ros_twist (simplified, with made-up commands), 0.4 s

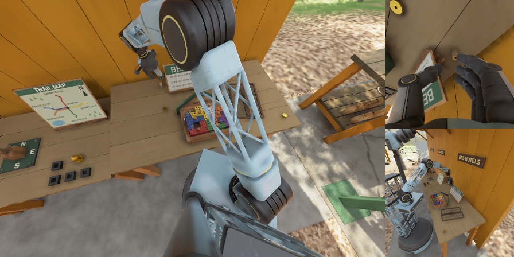R 539 671 143, 24 -3 -97, 33 94 5, 28, tips 0 -28 175, 30 23 178, 0 23 177, -30 24 178. Base. Camera -3 224 760, 39 14 -91, 34 -94 0

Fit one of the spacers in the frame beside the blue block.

twist: {linear: {x: 0.067, y: 0.040, z: -0.073}, angular: {x: -0.02, y: -0.04, z: -0.22}}
gripper: {position: 0.029}
thumb: {thumb_x: 0.000, thumb_y: -0.014, thumb_z: 0.006}
index: {index_x: 0.000, index_y: 0.012, index_z: 0.001}
middle: {middle_x: 0.000, middle_y: 0.011, middle_z: 0.003}
ring: {ring_x: 0.000, ring_y: 0.011, ring_z: 0.002}
cmd_vel: {linear: {x: 0.000, y: 0.000}, angular: {z: 0.000}}
